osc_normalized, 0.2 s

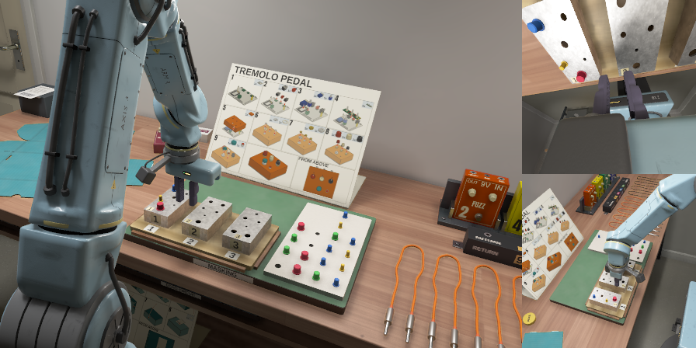R 455 97 967, 0 1 -100, -1 -100 -1, 19. Base. Camera -200 -325 1441, 82 32 -47, 39 -92 6

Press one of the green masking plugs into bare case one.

[0.030, -0.301, 0.000, 0.000, 0.000, 0.000, 0.46, 0.000, 0.000, 0.000]
